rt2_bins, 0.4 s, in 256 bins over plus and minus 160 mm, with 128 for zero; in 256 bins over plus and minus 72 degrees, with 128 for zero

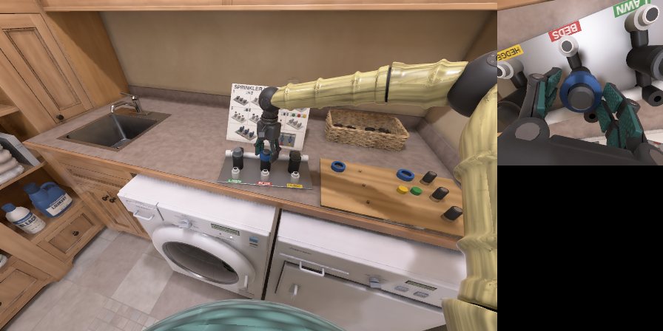R 766 -10 94, -1 0 -100, 59 80 -1, 66. Base. Camera 135 7 558, 76 7 -65, 10 -100 0

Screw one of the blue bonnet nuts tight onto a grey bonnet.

0 128 128 128 128 128 129 196 128 128 128
